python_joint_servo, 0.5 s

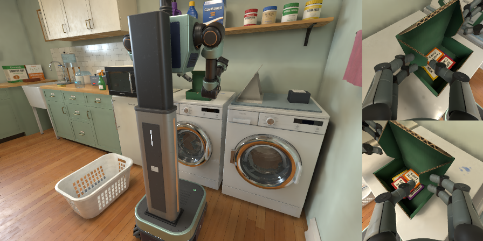R joints 19 -7 106 25 -85 49, 613 -79 1011, 56 53 -63, 72 -69 6, 26, tips 0 -23 145, 12 22 146, -12 17 146. L joints 20 -4 106 29 -85 50, 615 95 1011, 56 -54 -63, -72 -69 -6, 26, tips 0 22 145, 12 -25 147, -12 -17 146. Torso joints 745. Base. Camera -800 -468 1195, 85 40 -35, 42 -91 -3
right.servo_j([0.334, -0.130, 1.845, 0.443, -1.483, 0.864])
right.gripper.move(0.026)
right.move_thumb(0.000, -0.023, 0.145)
right.move_index(0.012, 0.022, 0.146)
right.move_middle(-0.012, 0.017, 0.146)
left.servo_j([0.341, -0.065, 1.842, 0.508, -1.479, 0.878])
left.gripper.move(0.026)
left.move_thumb(0.000, 0.022, 0.145)
left.move_index(0.012, -0.025, 0.147)
left.move_middle(-0.012, -0.017, 0.146)
torso.move(0.745)
base.move(0.000, 0.000, 0.000)

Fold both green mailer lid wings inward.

right.servo_j([0.341, -0.095, 1.836, 0.487, -1.482, 0.861])
right.gripper.move(0.044)
right.move_thumb(0.000, -0.032, 0.145)
right.move_index(0.012, 0.030, 0.145)
right.move_middle(-0.012, 0.030, 0.146)
left.servo_j([0.346, -0.033, 1.834, 0.548, -1.479, 0.875])
left.gripper.move(0.044)
left.move_thumb(0.000, 0.032, 0.145)
left.move_index(0.012, -0.030, 0.145)
left.move_middle(-0.012, -0.031, 0.146)
